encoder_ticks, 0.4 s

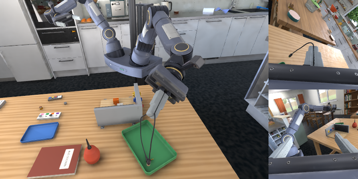R joints 35 17 30 97 54 92 78, 398 -116 1189, -16 98 -7, 98 15 -16, 110. L joints 38 39 -18 50 78 37 132, 629 701 1089, 93 22 -30, 36 -69 63, 1. Torso joints 479. Camera 846 856 1343, -58 -58 -57, -69 73 -4
2441,2240,2390,3148,2667,3097,2938,110,2485,2496,1842,2614,2938,2465,3547,1,479

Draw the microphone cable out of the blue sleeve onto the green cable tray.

2441,2241,2390,3147,2667,3097,2938,110,2501,2432,1858,2768,2969,2430,3431,0,479
